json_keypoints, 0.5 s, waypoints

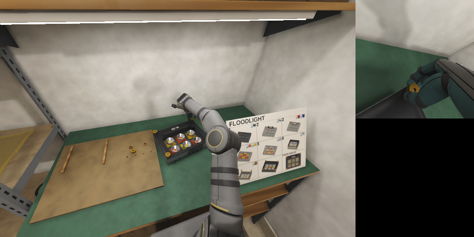R 648 -161 74, 0 1 -100, 58 -81 -1, 14, tips 12 26 104, 20 49 104, 3 57 105. Base. Camera 23 133 619, 75 -25 -62, -31 -95 0
{"arm": {"points": [648.3, -163.1, 194.3, 638.6, -147.8, 74.4, 658.3, -175.2, 74.1], "thumb": [12.3, 26.4, 103.8], "index": [20.3, 48.9, 104.3], "middle": [3.3, 56.5, 105.4]}, "base": [0.0, 0.0, 0.000]}

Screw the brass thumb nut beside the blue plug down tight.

{"arm": {"points": [647.6, -165.8, 194.2, 645.5, -155.5, 74.2, 649.6, -175.6, 74.1], "thumb": [15.6, 39.3, 99.3], "index": [16.9, 44.9, 102.6], "middle": [4.2, 47.0, 101.9]}, "base": [-0.1, -0.2, -0.001]}
